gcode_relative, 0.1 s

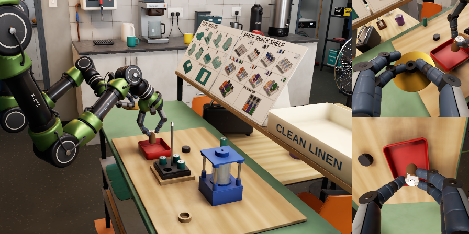R 535 15 109, 8 9 -99, -99 9 -7, 16, tips 0 -16 145, 12 17 146, -12 18 146. L 498 181 173, 84 -31 -44, -47 -82 -33, 19, tips 0 17 146, 12 -24 147, -12 -13 145. Base. Camera 166 -1206 644, 33 87 -35, 94 -35 1

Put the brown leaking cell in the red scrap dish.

T1 G91 G1 X0.8 Y-0.3 Z-6.8 A-0.1 B0.6 C0.0 S1.8
T2 G91 G1 X0.0 Y0.0 Z0.0 A0.0 B0.0 C0.0 S3.9
